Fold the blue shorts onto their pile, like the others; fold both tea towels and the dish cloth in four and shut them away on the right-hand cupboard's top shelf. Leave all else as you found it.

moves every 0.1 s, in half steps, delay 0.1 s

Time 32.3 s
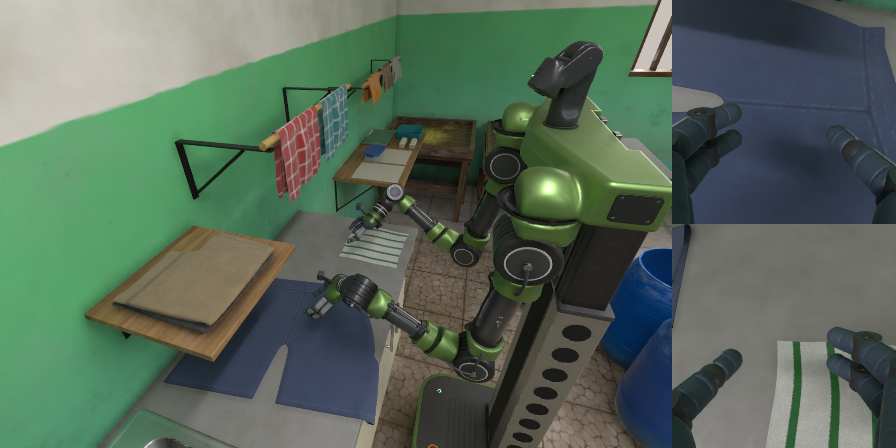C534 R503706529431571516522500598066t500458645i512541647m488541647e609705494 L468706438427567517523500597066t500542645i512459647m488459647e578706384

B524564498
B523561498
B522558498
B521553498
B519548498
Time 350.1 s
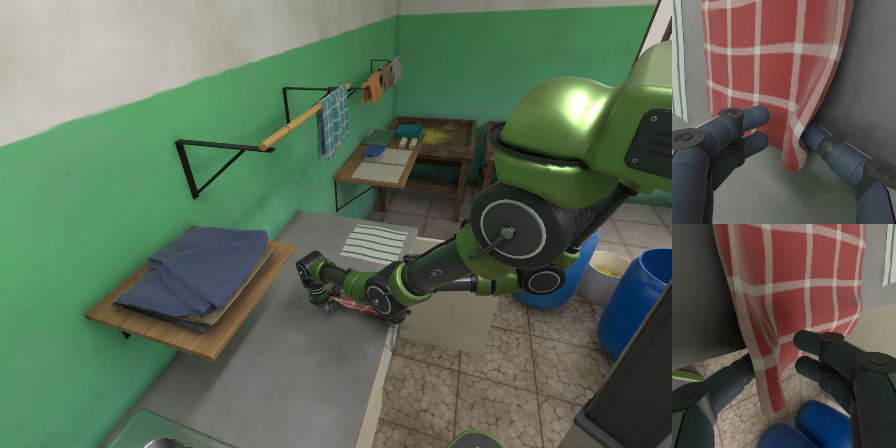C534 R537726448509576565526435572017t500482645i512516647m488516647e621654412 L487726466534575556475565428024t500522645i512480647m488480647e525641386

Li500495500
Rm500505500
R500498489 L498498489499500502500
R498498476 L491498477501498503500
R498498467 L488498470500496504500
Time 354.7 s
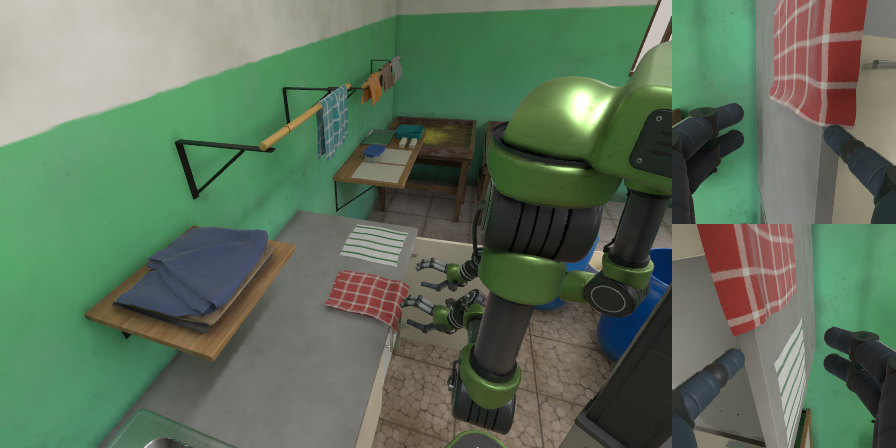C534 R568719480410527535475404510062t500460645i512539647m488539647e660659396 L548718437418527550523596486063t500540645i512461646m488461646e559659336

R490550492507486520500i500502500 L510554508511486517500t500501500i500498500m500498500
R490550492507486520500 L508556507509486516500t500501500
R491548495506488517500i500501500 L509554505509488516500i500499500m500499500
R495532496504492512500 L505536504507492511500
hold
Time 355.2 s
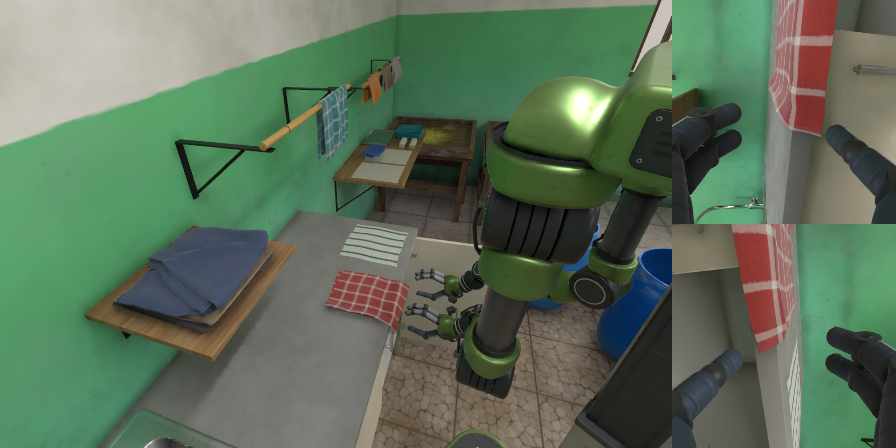C534 R566730479404511525489401503065t500458645i512541647m488540647e655659404 L551730439410511541510599495066t500542645i512459646m488459646e566659352

L501504498
hold
hold
hold
hold
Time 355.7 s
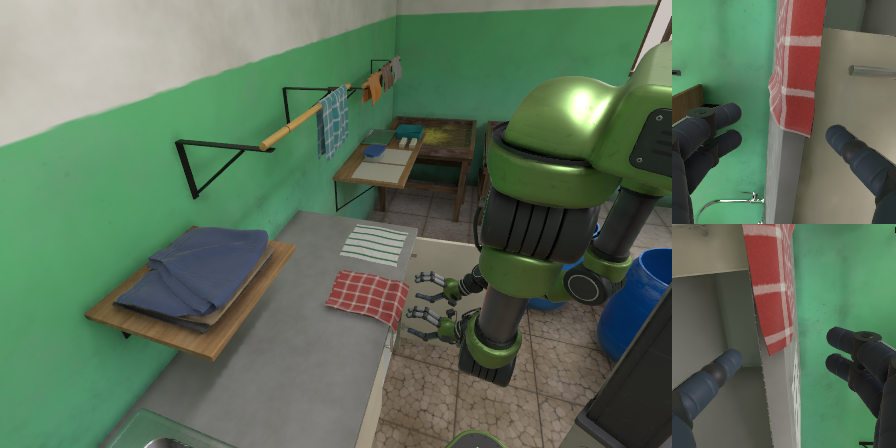C534 R565732479403509524492400502065t500458645i512541647m488540647e653659405 L551732439409509540508600497066t500542645i512459646m488459646e568659355

hold
L499498497
hold
hold
hold
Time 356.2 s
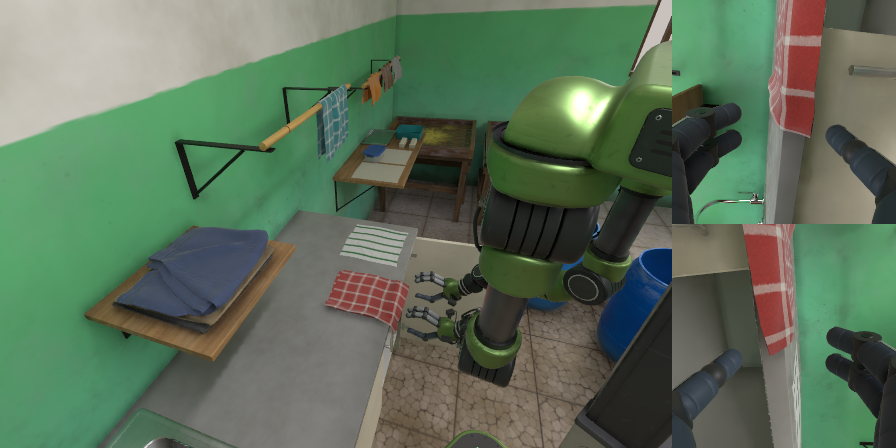C534 R565732479403509524491400502065t500458645i512541647m488540647e653659406 L551732439409509540508600497066t500542645i512459646m488459646e568659355

R501500498
L501500498
R494500500500498500500 L494502500
R480502501 L481502504500502500500
R468502505500496500500 L469504508500504500500
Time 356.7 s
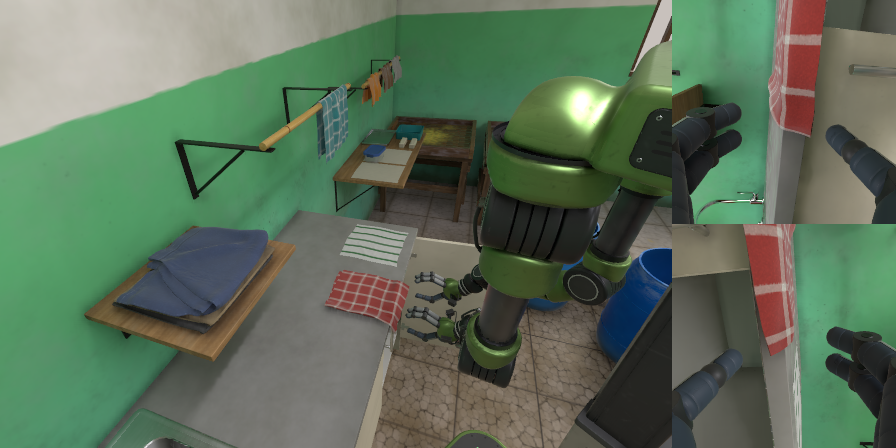C534 R565732479403509523491400502065t500458645i512541647m488540647e653660406 L551732439409509540508600497066t500542645i512459646m488459646e568659355

R461504507500494500500 L462504509500506500500
R462504505 L462504511
R464504505 L463504512
R464502504 L467502513
R466502504 L470502512
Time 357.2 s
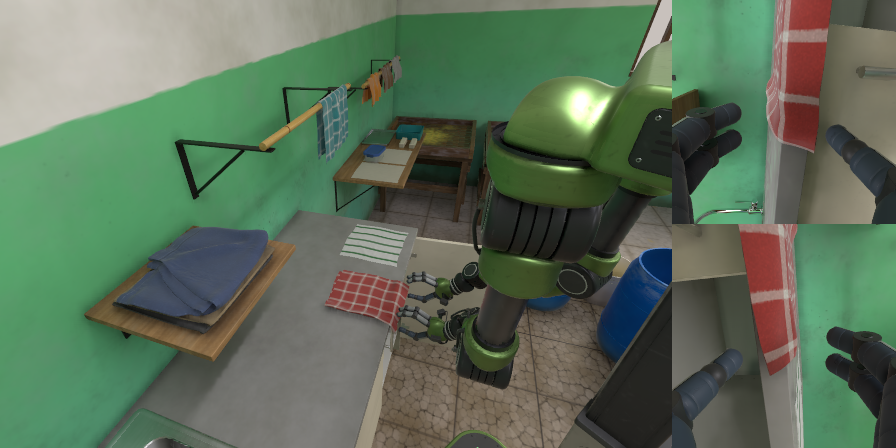C534 R558734480403509521491400502065t500458645i512541647m488540647e649659412 L543733441410509543508600496066t500542645i512459646m488459646e566659354

R473500503 L475500510
R484500503
hold
hold
Rt500503500i500498500m500498500 Lt500497500i500502500m500502500
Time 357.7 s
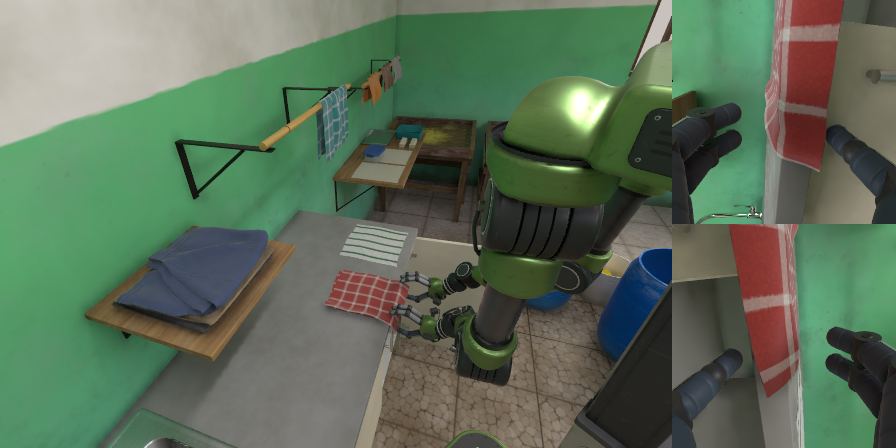C534 R552734482403509521491400502065t500458645i512541647m488540647e646659415 L538734444410509543508600496066t500542645i512459646m488459646e566659355

Rt500510499i500493499m500493499 Lt500489499i500508500m500508500
Rt500504500i500497500m500497500 Lt500495500i500504500m500504500
R501498498t500499500i500499500m500499500 Lt500487498i500511499m500510499
Rt500499501i500499501m500499501 Lt500502500i500501500m500501500
Rm500499500
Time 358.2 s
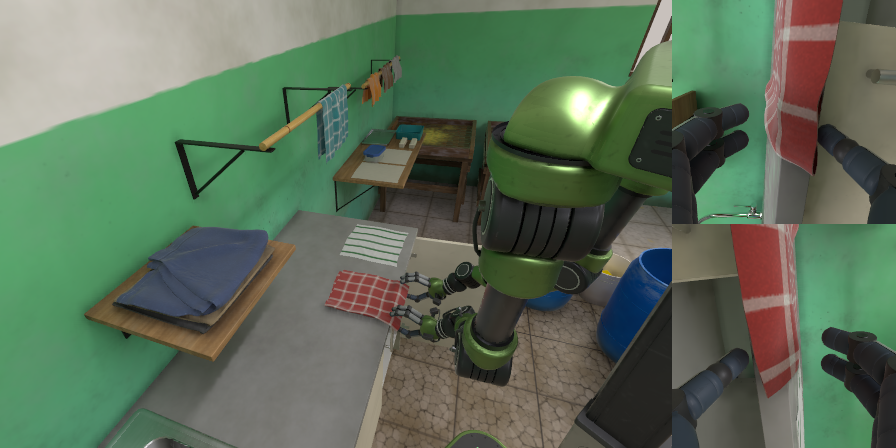C534 R552734482403509520491400502057t500463645i512537646m488537646e646659415 L538734443410509543508600496048t500532645i512467646m488466646e566659355

R501498498t500501500 L501498498t500506501
Rt500502500i500498500m500498500 Lt500500501i500501500m500501500
R501496498t500510498i500492499m500492499 Li500501500
Rt500505499i500496499m500497499 L501498498
Rt500513497i500489498m500490498
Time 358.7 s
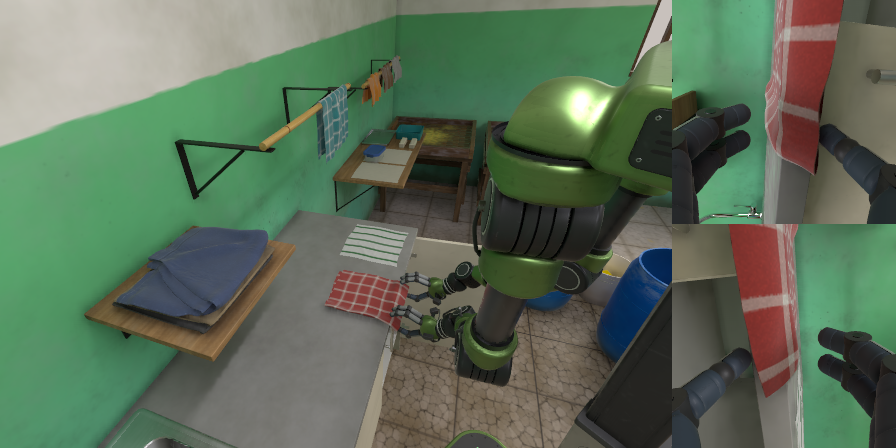C534 R552734482403509520491400502052t500465645i512534647m488534647e646659415 L538734443410509543508600496052t500535646i512466646m488466646e566659355

Rt500497501i500502501m500502501
Rt500499501i500501501m500501501 Lt500497500i500503500m500503500
Rt500495502i500502501m500502501 Lt500494499i500504500m500504500
L501498498t500498500i500503500m500502500
Lt500492498i500506499m500506499
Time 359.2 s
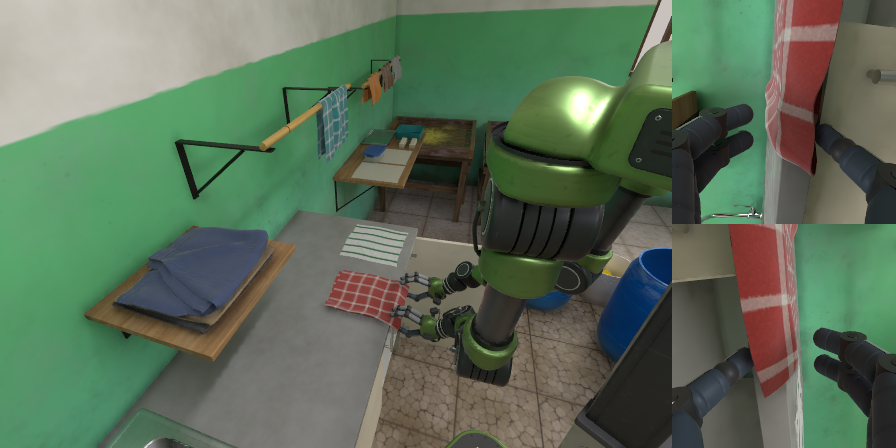C534 R552734482403509520491400502045t500469645i512531647m488531646e646659415 L538734444410509543508600496047t500532646i512468646m488469646e566659355

Rt500503500i500497500m500497500 Lt500498500i500503500m500503500
Rt500507498i500495499m500496499 Lt500495499i500504500m500504500
R501498498t500502500i500498500m500497500 L501498498t500502501i500500501m500500501
Rt500507498i500494499m500495499
Rt500501501i500498501m500497501 Lt500499501i500502500m500502500
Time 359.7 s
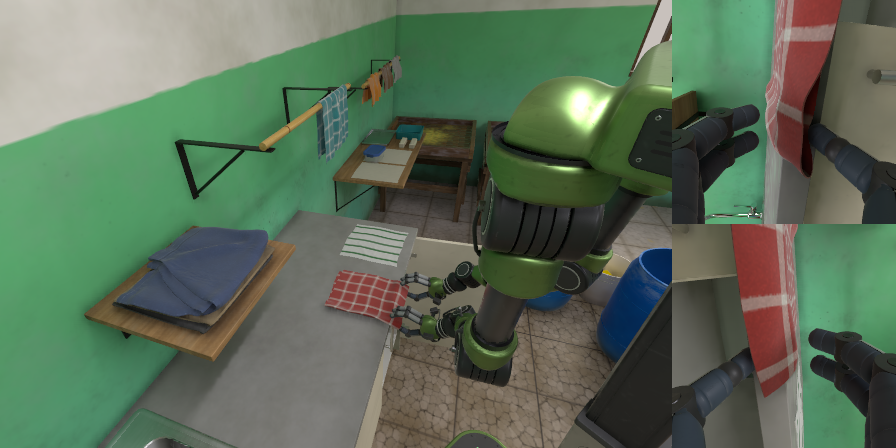C534 R552734482403509520491400502038t500472645i512527646m488528646e646659415 L538734444410509543508600496038t500527645i512473647m488473647e566659355

Rt500505499i500496499m500497499 Lt500495499i500504499m500504499
Rt500499501i500500501m500499501 L501498498t500498500i500503500m500502500
R501498496 Lt500493498i500506499m500506499
Rt500501501i500498501m500498501 Lt500499500i500503500m500502500
R501496498t500505499i500495499m500496499 L501498498t500495499i500503499m500503499
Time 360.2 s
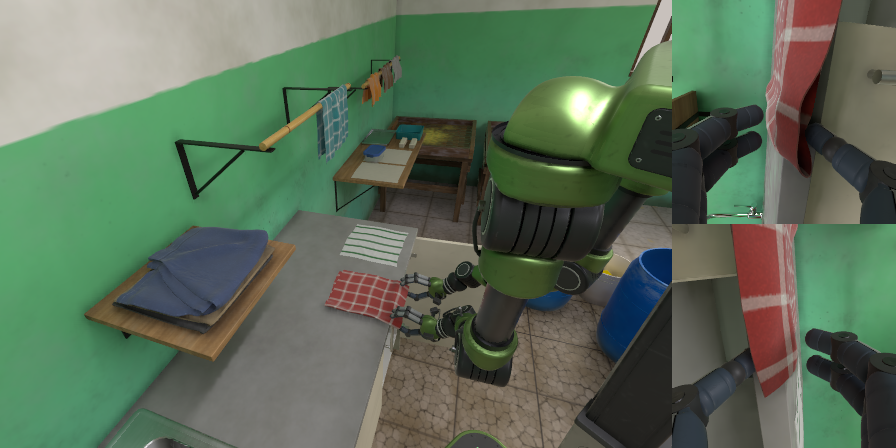C534 R553734481403509520491400502033t500475645i512525647m488525647e647659415 L538733444410509543508600496030t500523645i512477646m488477646e566659355

Rt500502500i500498499m500498500 Lt500502501i500499500m500499500
Rt500506498i500494498m500495498 Lt500495499i500504499m500504499
Rt500501500i500498500m500498500 L501498498t500499501i500502501m500502501
R501498498t500506498i500495499m500495499 Lt500495499i500503500m500504500
Rt500513495i500489497m500490497 Lt500487495i500510497m500510497
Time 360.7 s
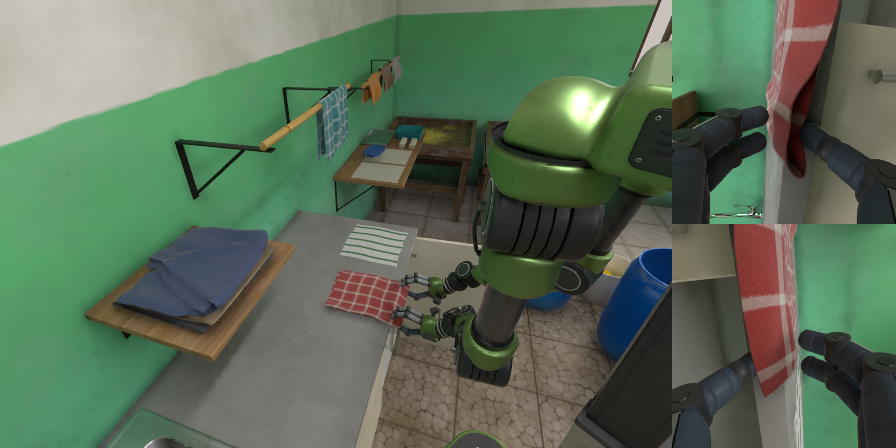C534 R553733482403509520491400502023t500480644i512520646m488520646e647659415 L538733444410509543508600496024t500520644i512480646m488479646e566659355

Rt500501500i500499500m500499500 Lt500498500i500502500m500502500
Rt500495502i500503501m500502501 Lt500504502i500498501m500498501
Rt500494503i500503502m500503502 L501498498t500504502i500498501m500498501
R501498498t500504500i500496500m500497500 Lt500492497i500507498m500507498
Rt500501500i500499500m500499500 Lt500482492i500514495m500514495
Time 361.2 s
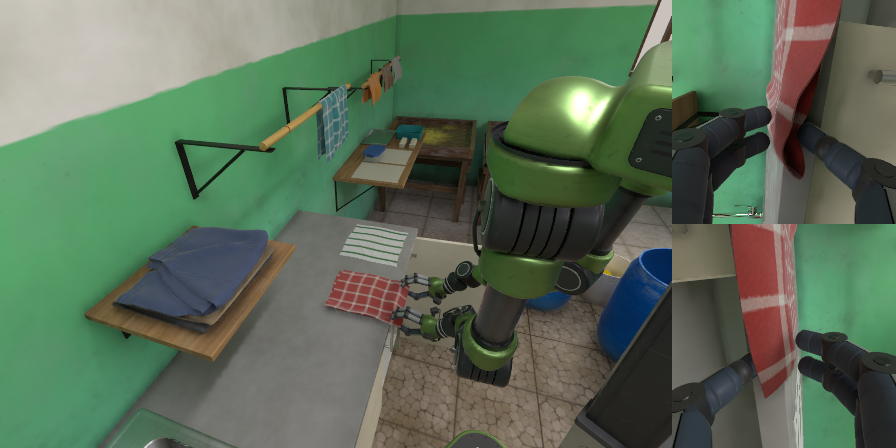C534 R553733482403509520491400502020t500481645i512517646m488518646e647659415 L538733444410509543508600496019t500518645i512482646m488482646e566659355

Rt500509497i500493498m500492498 L501498496t500502501i500499501m500499501
Rt500502502i500497501m500497501 Lt500500501i500501501m500501501
Rt500501502 Lt500494498i500506498m500506498
R501498496t500500502i500498501m500498501 L501498498t500482492i500514494m500514494
Rt500504500i500496500m500496500 Li500514494m500513494
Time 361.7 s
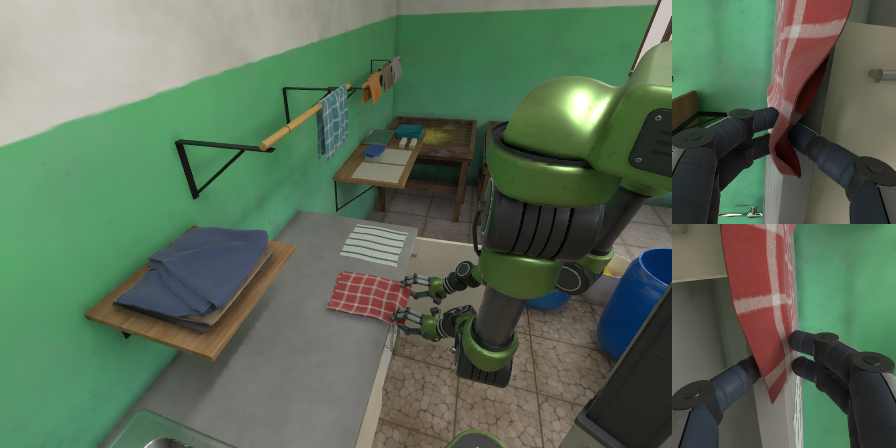C534 R553733482403509520491400502009t500486645i512512646m488513646e647659415 L539733443410509543508600496000t500508641i512491644m488491644e566659354

Rt500505500i500495500m500495500 Lm500511496
R501498498t500505500m500496500 Lt500487494
Rt500504500i500495500m500496500
Rt500505500i500495500m500495500 Li500513495
Rt500506500i500494500m500494500 Lm500511495
Rt500501499i500493499m500493499 Lt500486493
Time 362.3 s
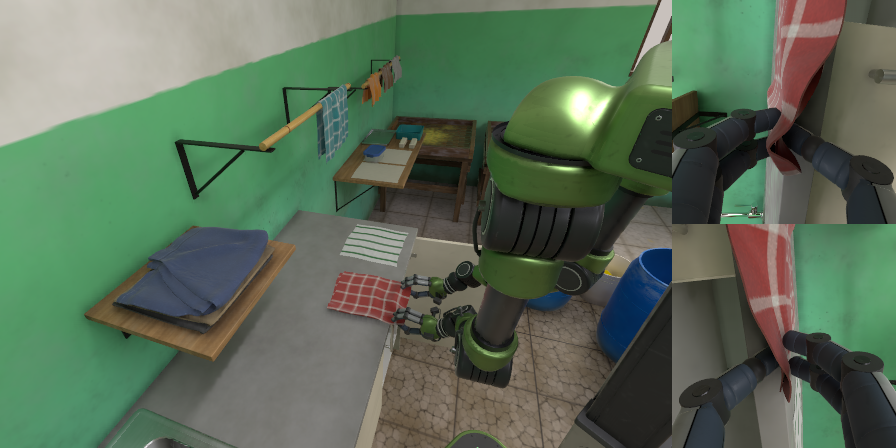C534 R553733481403509520491400502001t500491646i512508647m488509647e647659414 L539733443410509543508600497000t500506641i512490644m488492644e566659354

Rt500505498i500496498m500495498
Rt500514494i500489495m500488495
Rt500524488i500483491m500483491 Lm500512495
Rt500528485i500479489m500478489 Li500514494
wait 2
R498488499t500526485 L501486498
R498476499501500498500 L501474498
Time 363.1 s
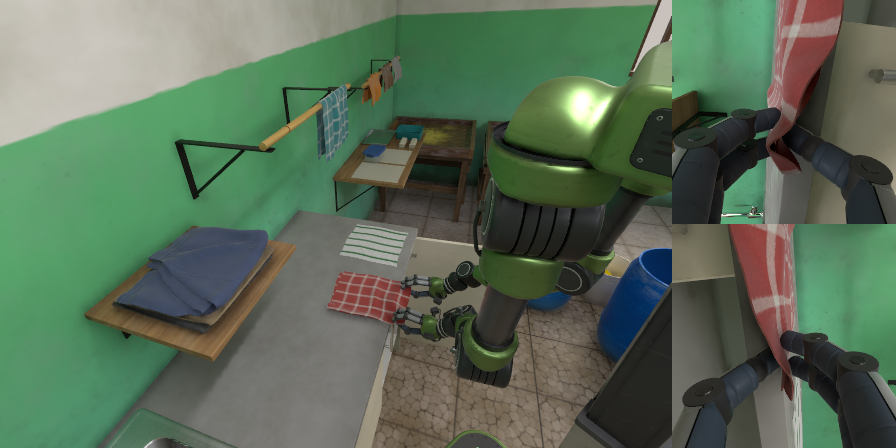C534 R553733481403509520491400502000t500492647i512506647m488509648e647659414 L539733443410509543508600497000t500506642i512490645m488492644e566659354

R498464499 L498466499499502497500
R498460499501500498500 L499462497
R499458497499500497500t500524486i500481490m500481490 L497460497m500512495
R496458499t500518491i500486493m500485493 L496458499501500498500
R496456500499500497500t500514494i500489495m500488495 L496458500
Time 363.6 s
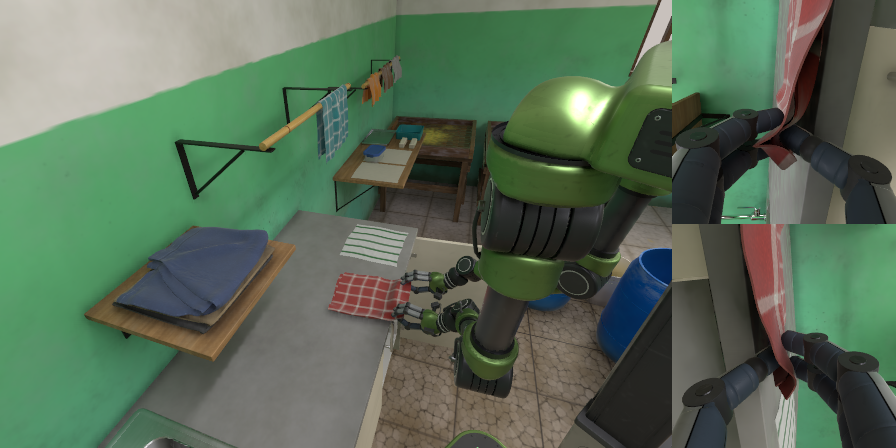C534 R553726481403510520490401502000t500492646i512506648m488508648e650659411 L538726443411510544509599496000t500505641i512492644m488493644e564659349

R494456500499500497500 L496456500499500497500i500513495
R493454502499500497500i500488495 L494456500499500497500t500486493
R493454502499500497500 L494454500500500496500
R493454502499500497500 L491454501i500513494
R494452500499500497500 L494452500499500497500
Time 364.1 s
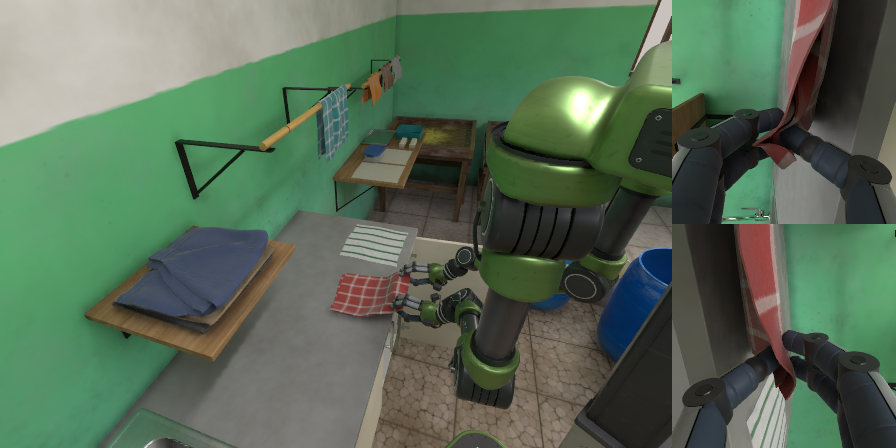C534 R551717482403513520488401503000t500492647i512507648m488508648e652660408 L537717444411513544512599495000t500505642i512492645m488493644e562660344

R494452500499500497500 L493450502499500497500
R494450500499500497500 L494450500
R494450500 L496450500501500498500
R496448500 L496448499
R496448499 L498448499
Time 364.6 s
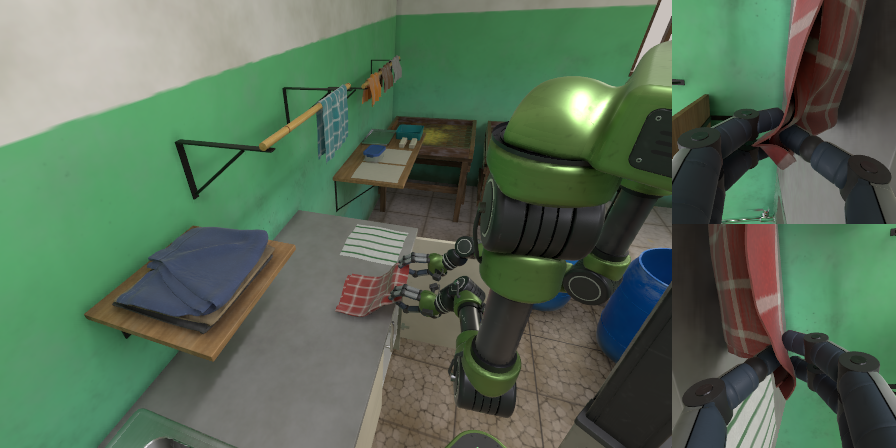C534 R550707482403515521485401504000t500492647i512507648m488508648e653660406 L536707444411515544514599494000t500505642i512492645m488493644e561659340

R498446499 L499448497
R499446497 L501448498
R501446498499500502500 L503446499501500503500
R503446497501502503500 L505446498
R506446496502502505500 L506446496502500505500
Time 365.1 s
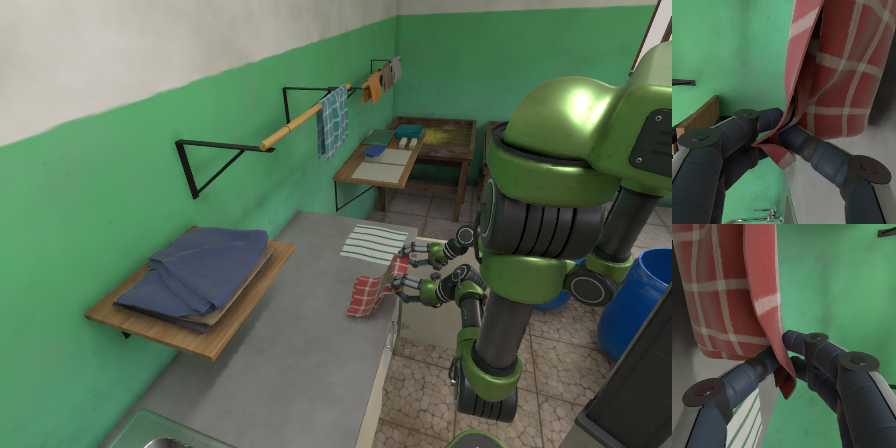C534 R549695483403515521485401505000t500492647i512507648m488508648e654659405 L535695444411515544514599495000t500505642i512492645m488493644e561659338

R508446495502500505500 L508446497502500505500
R510444495502500507500 L508446495502500505500
R510446495 L510444495502500505500
R513446494502500505500 L514446492502500505500
R515448493502500505500 L518448492503500508500
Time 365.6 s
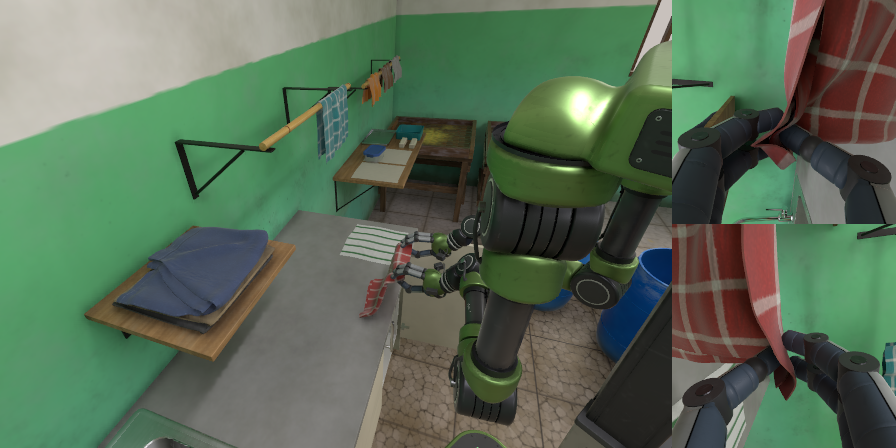C534 R551685482403512521489401504000t500492647i512507648m488508648e656659403 L537685444411512544512599496000t500505642i512492645m488493644e560659337

R521448491502500507500 L523450491
R528452489502500507500 L528452489503500508500
R533458487502500507500 L533458487
R537476486502500505500 L537476486502500505500
R537498486502500505500 L537498486502500505500
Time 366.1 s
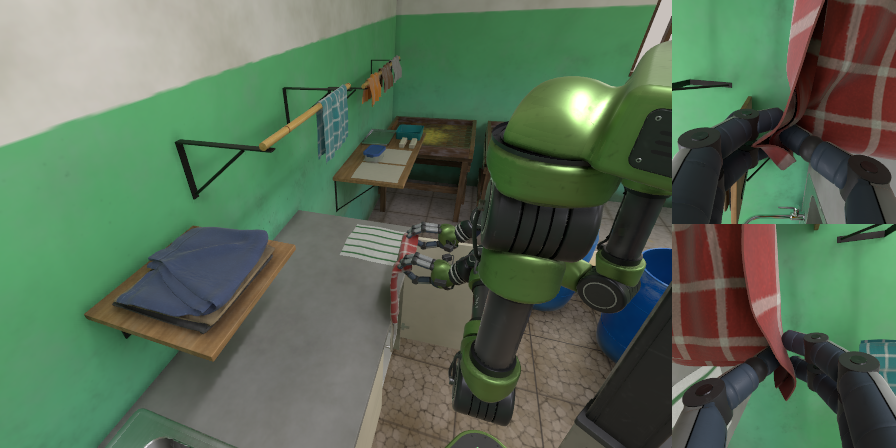C534 R556673480403507522493400503000t500492647i512507648m488508648e658659399 L542673442411507545507600498000t500505642i512492645m488493644e560659337

R530524488501500503500 L530522488501500503500
R521540491500500500500 L521540491500500500500
R511550493499500497500 L508550495499500497500
R503552497 L501554498500500496500
R493550502500500496500 L494552500498500495500
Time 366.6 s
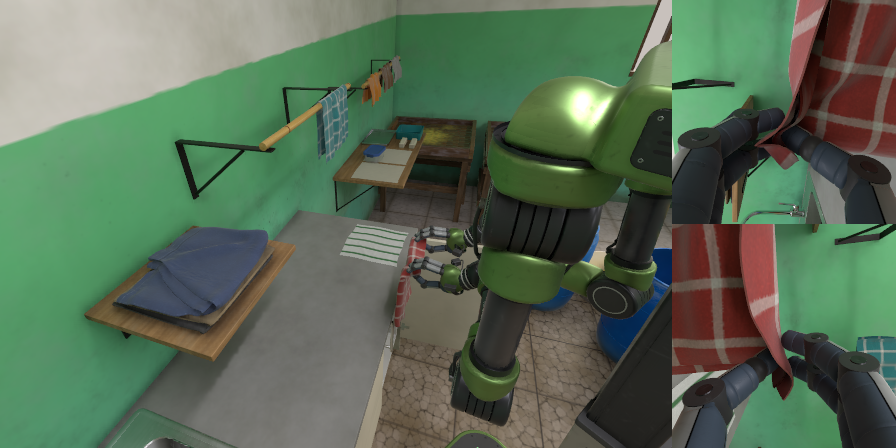C534 R561676479403506522494400502000t500492647i512507648m488508648e661658394 L547676440411505545505600498000t500505642i512492645m488493644e559659338

R486548503498500493500 L486548503498500493500
R476542506497500490500 L476542506497500492500
R467536507497500490500 L467536509497500490500
R462528511497500490500 L462530511497500490500
R457522512497500490500 L457522512497500490500
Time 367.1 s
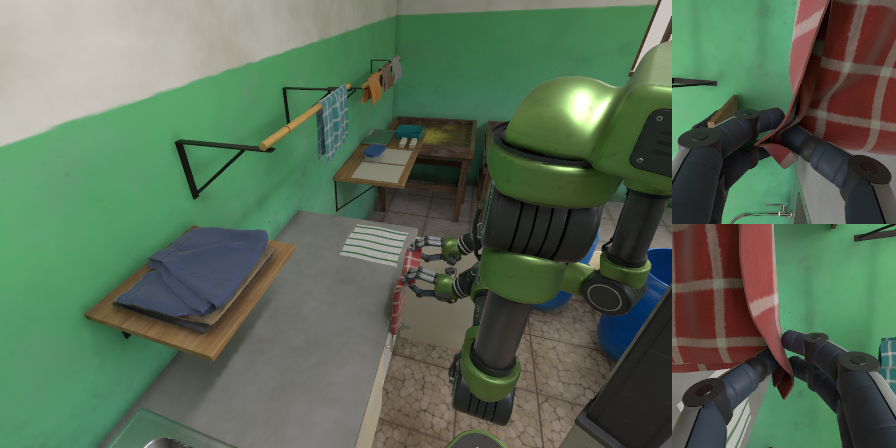C534 R559687479403510521490401503000t500492647i512507648m488508648e659659398 L545687441411510544510599497000t500505642i512492645m488493644e560659338

R456518513495502490500 L457520512497500490500
R456518513495500490500 L457516512495502490500
R456516513495500490500 L457516512495502490500
R457516512498500489500 L457516512495500490500
R459516512496500488500 L459516512497500490500
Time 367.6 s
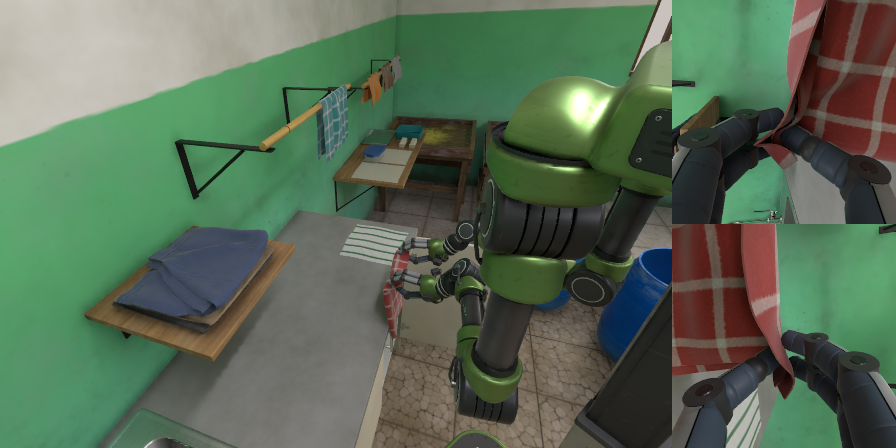C534 R548693483404519521482402506000t500492647i512507648m488508648e653660406 L534693445412519544518598493000t500505642i512492645m488493644e561659337

R459516512496500488500 L459518512498500489500
R461516513495500490500 L461518513498500489500
R462518511497500490500 L462518511495500490500
R464518510497500490500 L464518510497500490500m500513494
R464518510497500490500 L465518508497500490500
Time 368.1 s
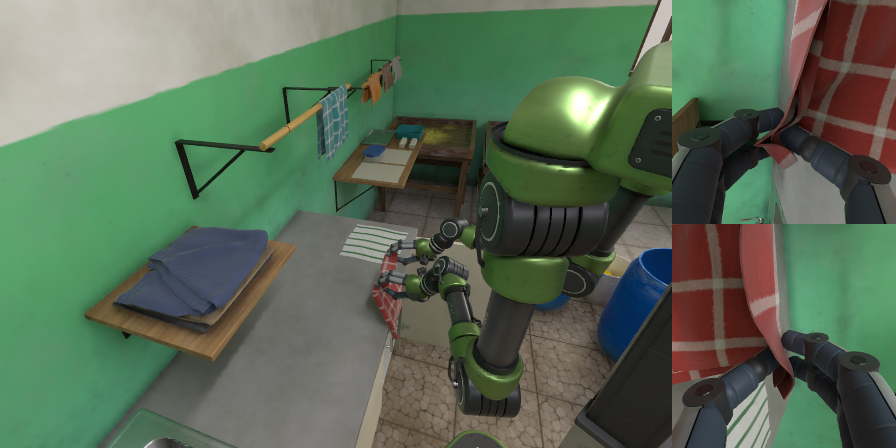C534 R539697486406527521474404509000t500492647i512507648m488508648e646659414 L525697448414527544526596491000t500505642i512492645m488493644e562659339

R467520509497500490500 L467520509497500490500
R469522508497500492500 L469520509497500492500
R471522508497500492500 L471522508497500492500
R474522507498500493500 L474522507
R474520507498500493500 L474522507498500493500
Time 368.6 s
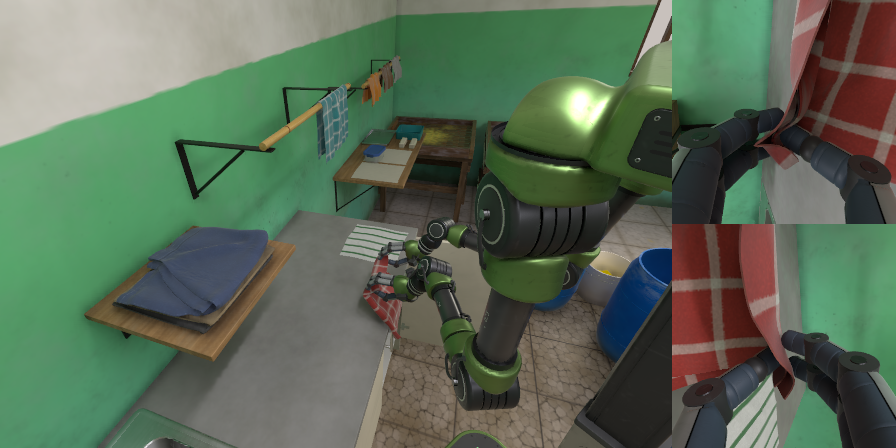C534 R532702489408534520468406512000t500492647i512507648m488508648e639658420 L518702450416534543532594489000t500505642i512492645m488493644e562660342

R476520506498500495500 L476520506
L483514504500500496500
R493506502
R500500500501500498500
R501498498
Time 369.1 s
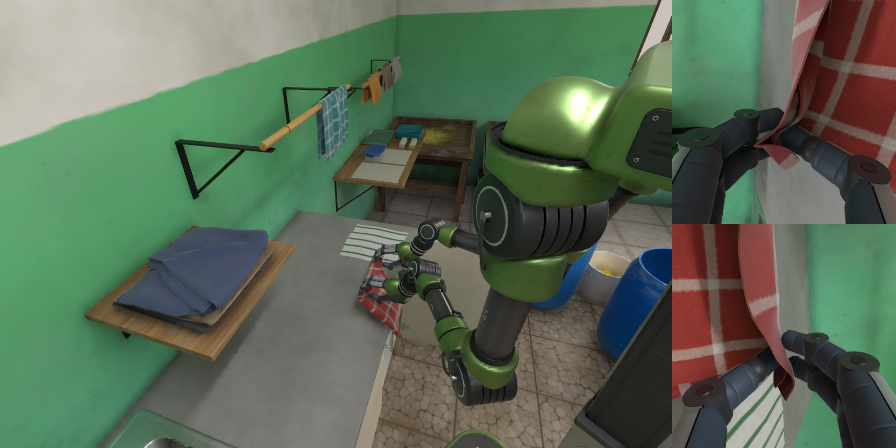C534 R527706490409537519465407513000t500492647i512507648m488508648e635656424 L513706452417537543535593488000t500505642i512492645m488493644e562660345

hold
hold
hold
hold
hold
hold
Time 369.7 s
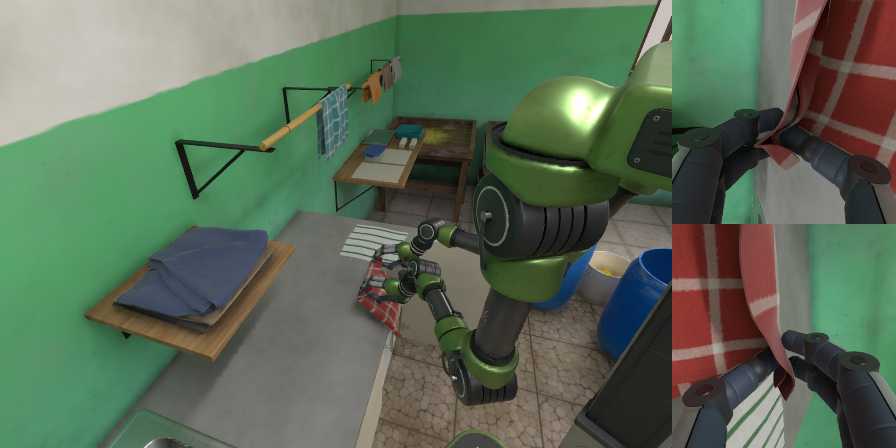C534 R527706490409538519464407512000t500492647i512507648m488508648e634656424 L513706452417537543535593488000t500505642i512492645m488493644e562660345

R496502500 L496500499498500499500
R490504503 L491504501
R483506504499500497500 L483506504499500497500
R481508506 L481508506
R478510507500500496500 L478510507500500496500
R479512505500500496500 L478512507
